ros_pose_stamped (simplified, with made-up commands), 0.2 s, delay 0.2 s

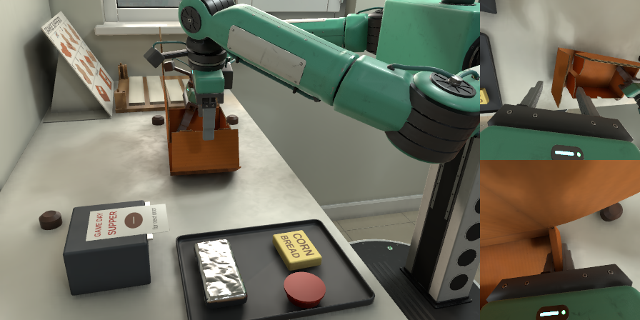R 702 -152 23, 41 -3 -91, -5 -100 1, 9. L 682 146 151, -2 -24 -97, -5 -97 24, 68. Base. Camera 798 869 421, -22 -87 -43, -97 24 2
right_pose: {position: {x: 0.7015, y: -0.1525, z: 0.0230}, orientation: {x: 0.977, y: -0.022, z: 0.210, w: 0.010}}
right_gripper: {position: 0.0092}
left_pose: {position: {x: 0.6819, y: 0.1461, z: 0.1509}, orientation: {x: 0.992, y: -0.024, z: -0.005, w: 0.122}}
left_gripper: {position: 0.0684}
base: {forward: 0.0000, left: 0.0000, turn_left: 0.000}

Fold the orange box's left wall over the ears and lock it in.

right_pose: {position: {x: 0.7007, y: -0.1507, z: 0.0112}, orientation: {x: 0.977, y: -0.021, z: 0.212, w: 0.013}}
right_gripper: {position: 0.0074}
left_pose: {position: {x: 0.6864, y: 0.2074, z: 0.1048}, orientation: {x: 0.979, y: -0.023, z: -0.010, w: 0.202}}
